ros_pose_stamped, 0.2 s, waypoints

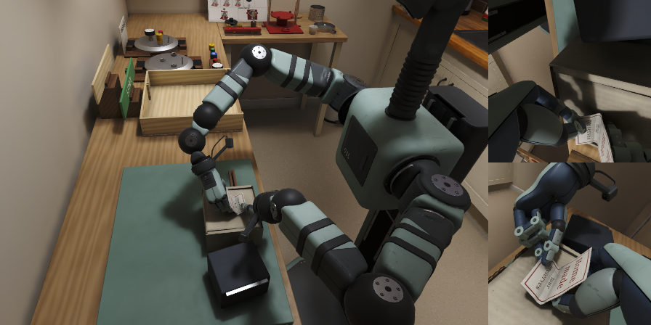R 450 0 951, -45 0 -90, 0 100 0, 8, tips 13 25 104, 13 55 105, 5 36 61, -8 34 54. L 408 15 958, 53 -74 -41, 72 14 68, 0, tips 14 -35 104, 16 -42 105, 6 -38 53, -9 -36 46. Base. Camera 534 580 1619, -15 -74 -66, -99 16 5
right_pose: {position: {x: 0.4496, y: -0.0003, z: 0.9508}, orientation: {x: -0.001, y: -0.973, z: 0.000, w: 0.229}}
right_gripper: {position: 0.0076}
right_thumb: {thumb_x: 0.0129, thumb_y: 0.0253, thumb_z: 0.1038}
right_index: {index_x: 0.0135, index_y: 0.0546, index_z: 0.1046}
right_middle: {middle_x: 0.0050, middle_y: 0.0364, middle_z: 0.0614}
right_ring: {ring_x: -0.0083, ring_y: 0.0338, ring_z: 0.0542}
left_pose: {position: {x: 0.4083, y: 0.0146, z: 0.9581}, orientation: {x: 0.657, y: 0.525, z: -0.025, w: 0.540}}
left_gripper: {position: 0.0000}
left_thumb: {thumb_x: 0.0138, thumb_y: -0.0346, thumb_z: 0.1043}
left_index: {index_x: 0.0157, index_y: -0.0422, index_z: 0.1054}
left_middle: {middle_x: 0.0056, middle_y: -0.0379, middle_z: 0.0529}
left_ring: {ring_x: -0.0086, ring_y: -0.0359, ring_z: 0.0464}
base: {forward: 0.0000, left: 0.0000, turn_left: 0.000}

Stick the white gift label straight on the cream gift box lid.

right_pose: {position: {x: 0.4496, y: -0.0002, z: 0.9463}, orientation: {x: 0.000, y: -0.973, z: 0.000, w: 0.229}}
right_gripper: {position: 0.0135}
right_thumb: {thumb_x: 0.0125, thumb_y: 0.0211, thumb_z: 0.1048}
right_index: {index_x: 0.0127, index_y: 0.0580, index_z: 0.1054}
right_middle: {middle_x: 0.0049, middle_y: 0.0366, middle_z: 0.0626}
right_ring: {ring_x: -0.0083, ring_y: 0.0338, ring_z: 0.0553}
left_pose: {position: {x: 0.4091, y: 0.0149, z: 0.9578}, orientation: {x: 0.657, y: 0.525, z: -0.025, w: 0.540}}
left_thumb: {thumb_x: 0.0168, thumb_y: -0.0460, thumb_z: 0.1001}
left_index: {index_x: 0.0161, index_y: -0.0312, index_z: 0.1008}
left_middle: {middle_x: 0.0055, middle_y: -0.0375, middle_z: 0.0535}
left_ring: {ring_x: -0.0086, ring_y: -0.0360, ring_z: 0.0463}
base: {forward: -0.0001, left: 0.0000, turn_left: 0.000}
